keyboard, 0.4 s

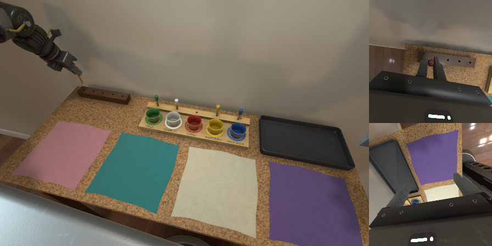R 413 354 171, 1 100 0, -26 0 -96, 110. L -466 459 657, 13 90 41, 95 0 -31, 14. Base. Head 16 51. Camera 1447, 0 78 63, 100 0 0

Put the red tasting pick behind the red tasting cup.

L> d64 r31 s31 x4
